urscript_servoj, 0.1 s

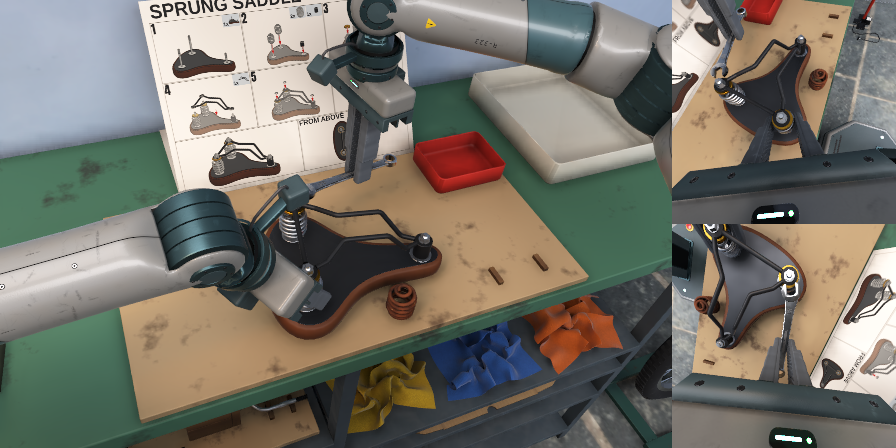R joints 104 23 -92 82 -78 95 -41, 667 -100 120, 0 0 -100, 98 19 0, 12. L joints 93 41 -85 130 80 -63 29, 519 32 78, 25 -51 -82, -90 -44 0, 37. Torso joints 590. Base. Camera 109 207 676, 61 -31 -73, -38 -92 8
servoj([1.8211, 0.3931, -1.6125, 1.4319, -1.3532, 1.6550, -0.7179]) # right
rq_move(231) # right
servoj([1.6296, 0.7210, -1.4880, 2.2739, 1.4007, -1.0959, 0.5067]) # left
rq_move(181) # left
set_torso([0.590])
set_base([0.000, 0.000, 0.0000])

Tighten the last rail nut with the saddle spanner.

rq_move(255) # right
servoj([1.6236, 0.7260, -1.4859, 2.2802, 1.3902, -1.0860, 0.5108]) # left
rq_move(127) # left
